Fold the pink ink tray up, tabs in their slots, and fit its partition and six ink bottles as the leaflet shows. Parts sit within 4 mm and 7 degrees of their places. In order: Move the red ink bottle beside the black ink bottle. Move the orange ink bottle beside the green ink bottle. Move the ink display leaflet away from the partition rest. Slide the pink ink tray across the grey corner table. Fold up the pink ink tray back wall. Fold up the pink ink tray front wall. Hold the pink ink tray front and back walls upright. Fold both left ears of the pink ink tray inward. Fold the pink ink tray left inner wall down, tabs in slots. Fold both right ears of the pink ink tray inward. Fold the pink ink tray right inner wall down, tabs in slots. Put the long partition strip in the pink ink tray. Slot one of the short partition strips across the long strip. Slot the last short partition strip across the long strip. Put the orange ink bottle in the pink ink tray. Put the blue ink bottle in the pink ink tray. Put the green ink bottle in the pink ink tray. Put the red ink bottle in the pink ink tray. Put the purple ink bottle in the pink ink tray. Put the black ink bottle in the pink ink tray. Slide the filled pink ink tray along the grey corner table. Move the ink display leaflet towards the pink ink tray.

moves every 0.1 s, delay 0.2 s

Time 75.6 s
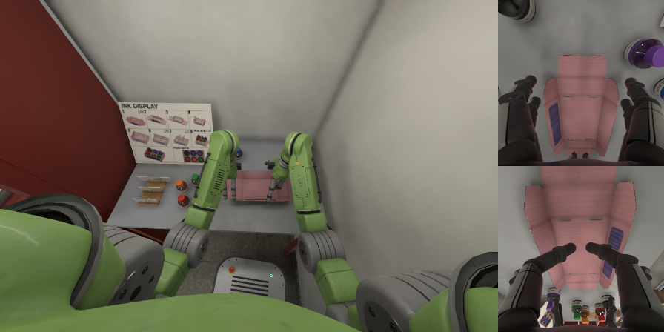C555 R526663340475597501498500400013t518486647i518515647m482593637r482408637e550624267 L482662340500600500501500600126t518573647i518427647m482426647r482574647e461623270

R501526499
R500526499
R500520499
R500514499
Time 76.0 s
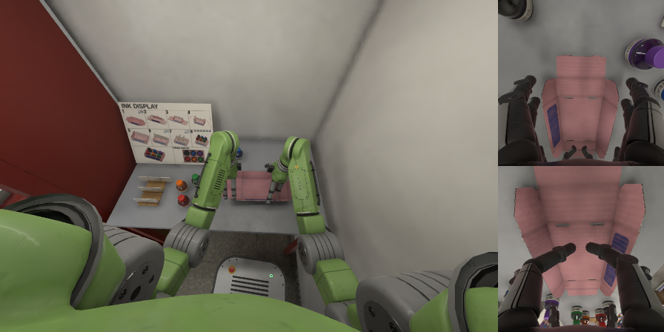C555 R526669340475597500499500400013t518486647i518515647m482593637r482408637e550627266 L482663341500600500501500600126t518574647i518426647m482426647r482574647e461624270

R500506499
hold
Rt500502498
Rt500504497i500499501
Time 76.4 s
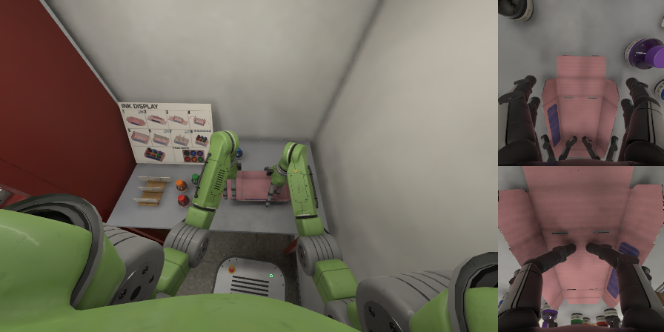C555 R526675341475597501498500400013t518486646i518515646m482593637r482408637e550630265 L482663341500600500501500600126t518574647i518426647m482426647r482574647e461624270

Rt500506496
Rt500500501i500499502
Rt500497502 L500500500
Rt500495503i500500502
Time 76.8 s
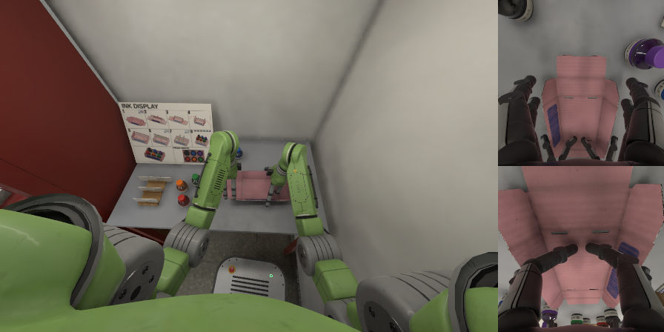C555 R526675341476597501498500400009t518489644i518514646m482593637r482408637e550630266 L482663341500600500501500600126t518574647i518426647m482426647r482574647e461624271

Ri500501502
hold
Ri500502502
hold
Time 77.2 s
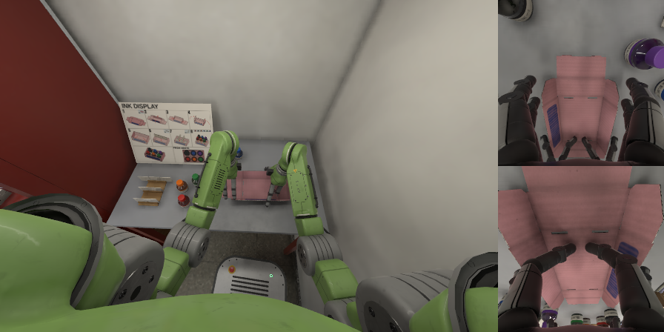C555 R526675341476597500498500400013t518486646i518514647m482593637r482408637e550630266 L482664341500600500501500600126t518574647i518426647m482426647r482574647e461624271

Ri500503501m500494504r500512507
Rm500492505r500515508
Rm500493504r500514507
Ri500503501m500493504r500515507
Rm500491505r500517507
Rm500488506r500517506
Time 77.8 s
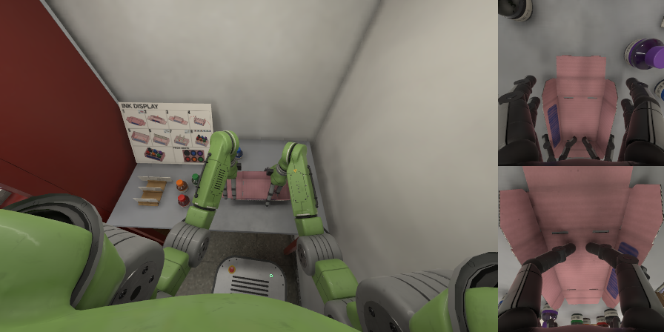C555 R526675341476597501498500400013t518485646i518515647m482589639r482418642e550630266 L482664341500600500501500600126t518574647i518426647m482426647r482574647e461624271

Ri500501501m500487507r500516505
Rt500501500m500488506
Rt500502500r500505500
hold
